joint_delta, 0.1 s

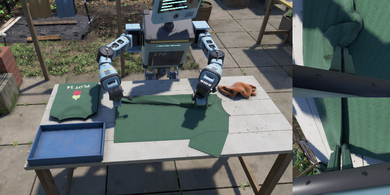R joints 130 38 -116 59 -61 113 -71, 519 -367 827, -64 0 -76, 76 0 -64, 5. L joints 123 8 -92 42 104 -106 -54, 606 117 832, -38 0 -93, 93 -1 -38, 3. Torso joints 307. Base. Camera 1715 -284 1798, -78 6 -63, 8 100 0

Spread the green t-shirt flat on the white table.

R503500505496492484495501 L501500500500497504499497 B500500500
